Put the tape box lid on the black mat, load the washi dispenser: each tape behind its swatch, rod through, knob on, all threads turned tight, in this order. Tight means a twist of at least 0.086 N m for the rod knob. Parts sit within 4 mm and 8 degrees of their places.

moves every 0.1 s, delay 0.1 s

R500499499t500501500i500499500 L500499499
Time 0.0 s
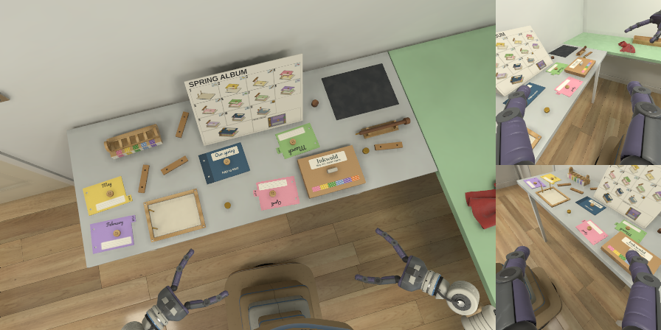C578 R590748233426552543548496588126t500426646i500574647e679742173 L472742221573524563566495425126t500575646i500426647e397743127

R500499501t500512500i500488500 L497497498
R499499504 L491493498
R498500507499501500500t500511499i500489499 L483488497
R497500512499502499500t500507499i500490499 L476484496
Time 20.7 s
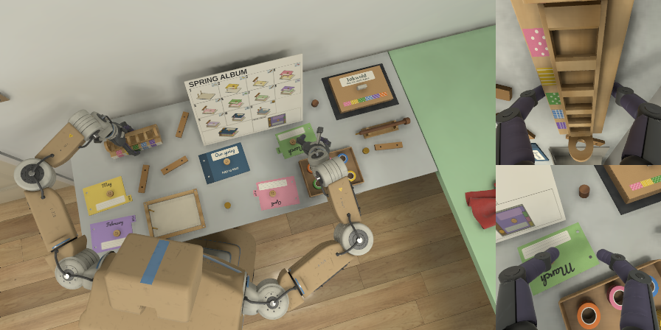C578 R564795339509577563599500486050t500466646i500533647e577744244 L389814343523597508468500595079t500548646i500453646e349733289

Lt500497500i500508500
Lt500482499i500525497
Lt500471497i500540491
Lt500471495i500544488
Lt500469494i500546486
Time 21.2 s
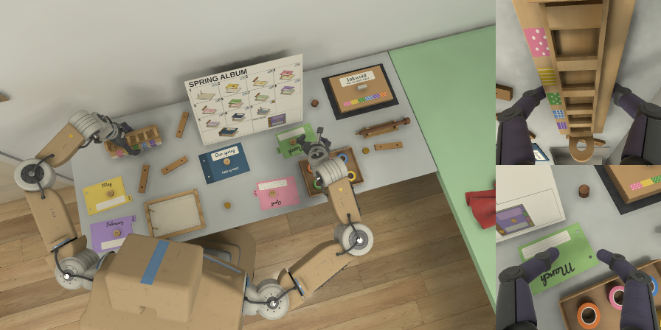C578 R564795338509577563599500486050t500466646i500533647e577744244 L389814343523597508468500595073t500546646i500456646e349733289

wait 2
L500497499
L500496499
L500491499
L500486499
L500479498
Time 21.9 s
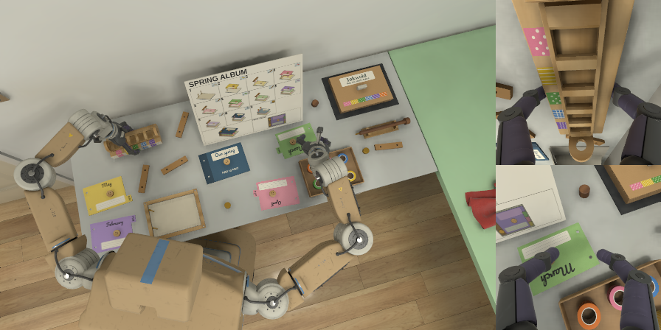C578 R564795339509577563599500486050t500466646i500533647e577744244 L389813343523597507468500595073t500546646i500456646e349732289

L500476498
L500476498
L500482498
L500489498
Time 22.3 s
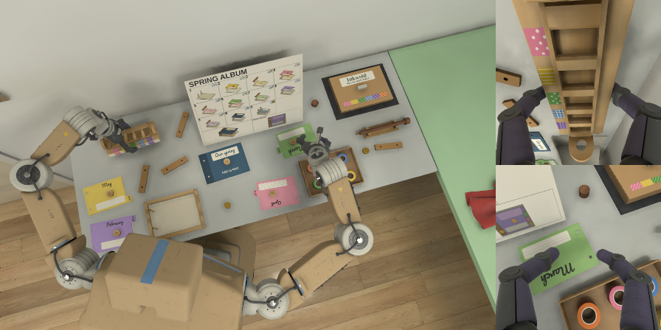C578 R564795339509577563599500486050t500466646i500533647e577744244 L389805343523597508468500595073t500546646i500456646e349728288

hold
hold
L502491496500505500500
L506487492500511500500
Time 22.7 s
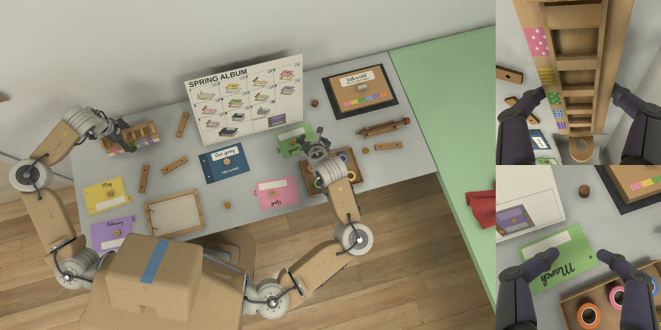C578 R564795339509577563599500486050t500466646i500533647e577744244 L389804343523597507469500595073t500546646i500456646e350727288

L511490488501518501500
L514497485501523501500
L511503487500520501500
L507506491500514500500
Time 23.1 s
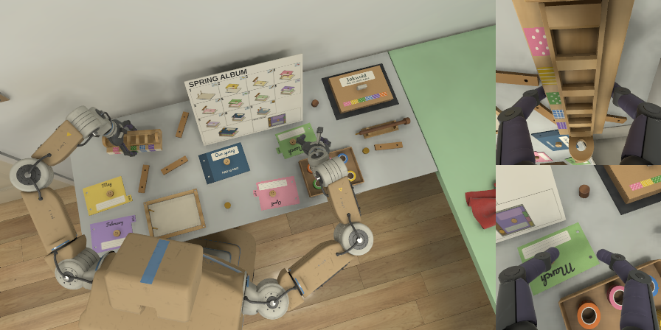C578 R564795338509577563599500486050t500466646i500533647e577744244 L394802338523597502497499600073t500546646i500456646e352725288

L503503495
hold
L500496498500500500500
L500496498
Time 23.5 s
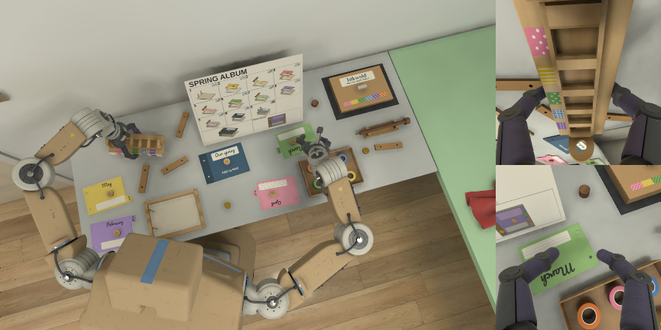C578 R564795339509577563599500486050t500466646i500533647e577744244 L395805336523597500505499600073t500546646i500456646e352726288

R500499498500501501500 L500498498
R501497498500504503500 L499503498
R501496497501508506500 L500508498e505504504
R502494495502515511500 L500512498e504506504
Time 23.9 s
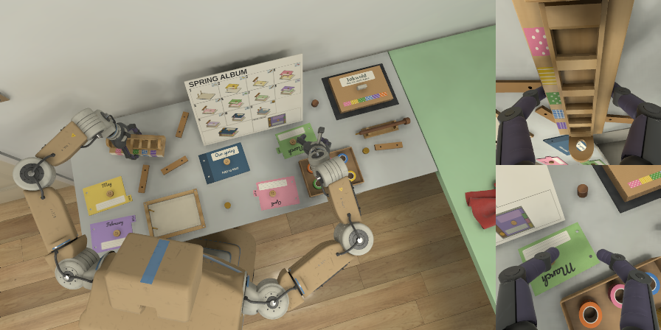C578 R564795338509577563598504482050t500466646i500533647e577744244 L395807336523597499506499600073t500546646i500456646e352727289

R505493493502521515500 L500514498e504507504
R506494492502524518500 L499510499
R506495491502527520500 L499507499t500477497i500536492
R507496491503530521500 L500503498t500492500i500513499
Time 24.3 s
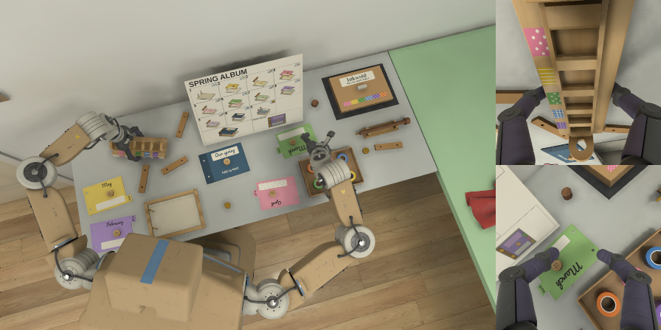C578 R566793336510577562584527453050t500466646i500533647e578744243 L395813336523597499506499600073t500546646i500456646e352729290

R507498491503531522500 L500499498t500501500i500499500
R507499491504532524500 Lt500503500i500497500
R507500490504534524500e502501498 Lt500504500i500495500
R507501490504534524500e502498497 L499498499t500509500i500489500
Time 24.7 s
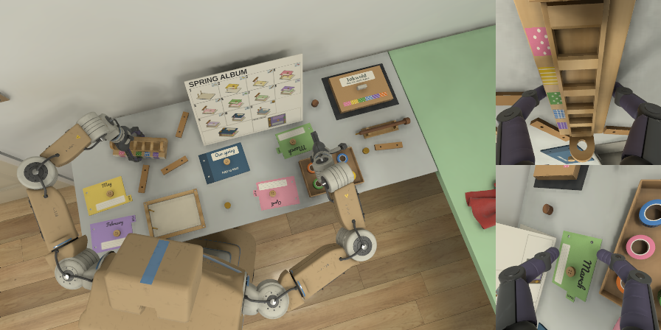C578 R570793332513578561539553425050t500466646i500533647e580746241 L395814336523597499506499600079t500549646i500454646e352730290

R507500491505534524500e502501497 L499497499i500491500
R507501491505535524500e502499496 L499491499t500504500i500494500e503500501
R508502490505535524500e502498496 L498485498e505494500
R507501490506534524500e502502496 L497478498t500499500
